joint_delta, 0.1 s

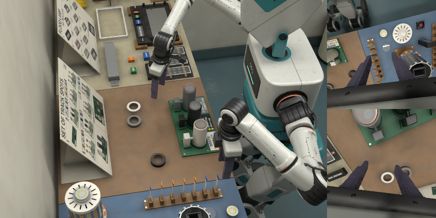R joints 120 29 -119 99 -71 74 -91, 479 -142 120, 8 -4 -100, 45 89 0, 74. L joints 148 78 -112 116 -62 115 -137, 310 370 267, 0 0 -100, 0 100 0, 57. Torso joints 276. Base. Camera 571 1162 1422, -6 -67 -74, -100 9 0

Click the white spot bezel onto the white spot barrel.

R446466499369518506494500
